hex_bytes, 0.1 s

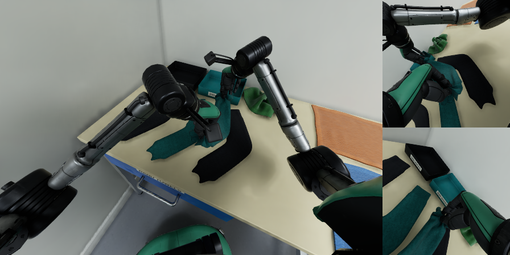R 144 325 462, 0 100 1, 2 -1 100, 0, tips 16 36 125, 21 50 126, 4 47 125, -12 47 122, -27 49 110. L 52 323 253, 1 100 3, -77 3 -64, 0, tips 15 -37 124, 21 -50 126, 5 -48 126, -12 -47 122, -28 -49 110. Base. Head -15 40. Camera 1248, 3 76 65, 100 -4 0

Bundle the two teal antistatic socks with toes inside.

8448107FE80080180EFFF8008008008008008008008008008008008008008008007AF8368018007FF80FFFF800800800800800800800800800800800800800800800800800800800800
